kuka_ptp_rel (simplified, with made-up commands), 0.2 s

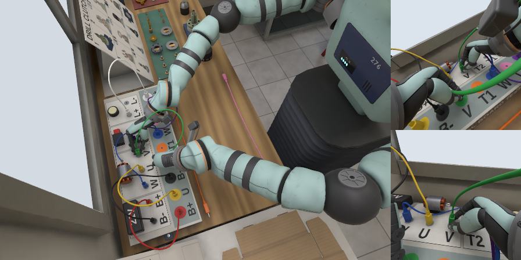R joints 89 32 -87 53 60 -22 104, 751 -37 49, 23 63 -74, 96 -25 8, 0, tips 10 33 104, 13 50 107, 6 38 53. L joints 103 36 -102 69 87 -33 82, 677 15 62, -2 -38 -92, -100 6 -1, 0, tips 8 -32 104, 16 -32 101, 5 -38 53. Torso joints 182. Base. Camera 649 290 746, -11 -44 -89, -95 30 -3

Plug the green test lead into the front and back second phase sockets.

R: PTP_REL {A1 -0.02, A2 0.08, A3 0.13, A4 0.23, A5 -0.30, A6 -0.19, A7 0.29}
L: PTP_REL {A1 0.62, A2 0.75, A3 0.33, A4 0.66, A5 0.93, A6 -0.66, A7 -0.47}
L: SET_thumb({thumb_x -1.6, thumb_y 4.8, thumb_z 2.8})
L: SET_index({index_x -1.7, index_y -5.4, index_z 3.3})
L: SET_middle({middle_x 0.0, middle_y 0.0, middle_z 1.1})
